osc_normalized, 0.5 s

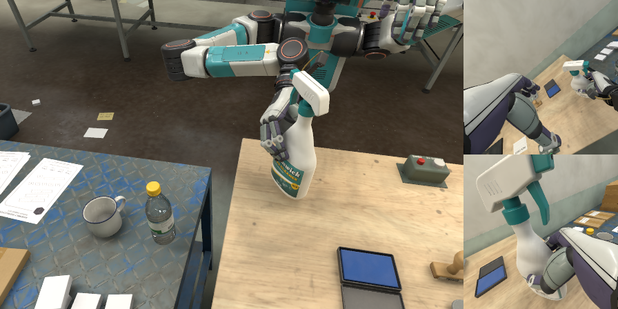R 626 -75 1043, 61 50 -62, 64 -77 0, 50, tips 16 15 122, 21 79 123, 4 79 123, -12 78 119, -28 74 107. L 509 57 1275, 0 0 -100, -100 0 0, 93, tips 15 10 122, 21 -103 119, 4 -105 123, -13 -106 119, -28 -102 98. Camera 1095 -155 1467, -71 -8 -70, -15 99 3

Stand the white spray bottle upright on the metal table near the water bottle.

[-0.249, -0.715, 0.006, 0.002, -0.003, -0.056, 0.25, 0.000, 0.000, 0.000, 0.000, 0.000, 0.000, 0.000, 0.000, 0.000, 0.000, 0.000, 0.000, 0.000, 0.000, 0.000, -0.004, 0.001, 0.000, 0.000, 0.000, 0.000, -1.00, 0.000, 0.000, 0.000, 0.000, 0.000, 0.000, 0.000, 0.000, 0.000, 0.000, 0.000, 0.000, 0.000, 0.000, 0.000]
